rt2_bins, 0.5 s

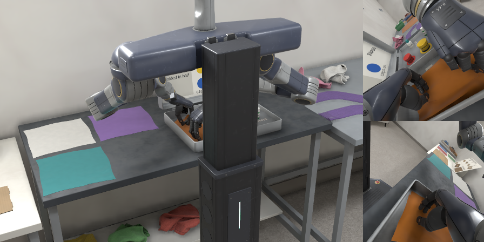R 314 -135 23, 0 0 -100, 1 100 0, 14, tips 15 32 125, 24 62 126, 6 61 125, -10 40 66, -22 39 60. L 461 -131 22, 0 0 -100, 0 100 0, 4, tips 16 -38 123, 23 -57 125, 6 -57 124, -10 -40 60, -21 -39 54. Base. Camera -1145 629 924, 81 -38 -45, -44 -90 -3

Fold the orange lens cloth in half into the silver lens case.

0 128 133 129 128 128 128 218 128 128 127 128 128 128 128 128 128 128 128 128 128 128 128 128 131 128 128 128 128 235 128 130 129 128 128 128 128 127 129 128 128 131 127 129 130 128 128 128
